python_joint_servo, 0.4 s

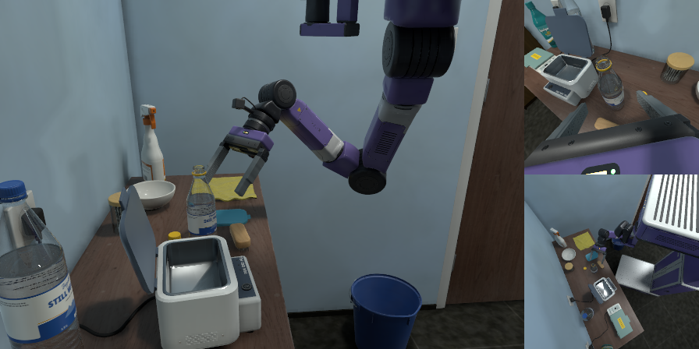R joints 53 27 -80 137 -118 92 -21, 619 276 155, 3 73 -68, 100 -4 0, 106. Torso joints 433. Camera -13 877 501, 61 -71 -35, -76 -65 -1
arm.servo_j([0.917, 0.466, -1.399, 2.397, -2.067, 1.613, -0.375])
arm.gripper.move(0.106)
torso.move(0.433)

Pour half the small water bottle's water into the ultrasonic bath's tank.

arm.servo_j([0.895, 0.431, -1.452, 2.343, -2.143, 1.567, -0.405])
